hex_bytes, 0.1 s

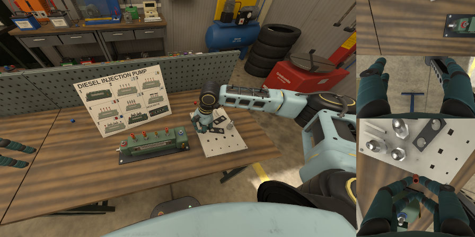R 112 497 332, 0 100 0, 58 0 -81, 8, tips 18 -12 131, 19 13 131, -19 7 129, -19 -9 129. L -445 290 94, 0 100 0, 98 0 22, 112, tips 19 66 131, 19 -66 131, -19 -66 131, -19 66 131. Base. Head -13 52. Camera 596, 0 78 62, 100 0 0

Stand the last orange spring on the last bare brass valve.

72F7B976C80B807951FFF800800800800800800800800800800800800800800800800800800000800800800800800800800800800800800800800800800800800
